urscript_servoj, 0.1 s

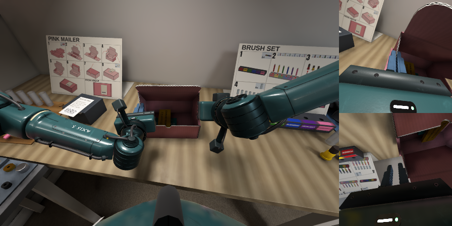R joints 127 34 -128 138 -136 73 117, 453 -133 933, 80 -1 -59, 1 100 0, 16. L joints 85 32 -111 130 -5 -100 112, 490 100 909, 98 4 -18, 6 -100 7, 2. Torso joints 286. Base. Head 0 42. Camera 113 -1 1220, 74 0 -67, -1 -100 0
servoj([2.2188, 0.5897, -2.2372, 2.4121, -2.3772, 1.2710, 2.0506]) # right
rq_move(218) # right
servoj([1.4914, 0.5589, -1.9404, 2.2634, -0.0849, -1.7448, 1.9515]) # left
rq_move(251) # left
set_torso([0.286])
set_base([0.000, 0.000, 0.0000])
set_head([-0.0056, 0.7333])

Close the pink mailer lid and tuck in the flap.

servoj([2.2711, 0.6765, -2.1739, 2.3451, -2.1074, 1.1661, 1.7719]) # right
servoj([1.4939, 0.5603, -1.9343, 2.2660, -0.0720, -1.7434, 1.9497]) # left
rq_move(255) # left
set_torso([0.284])
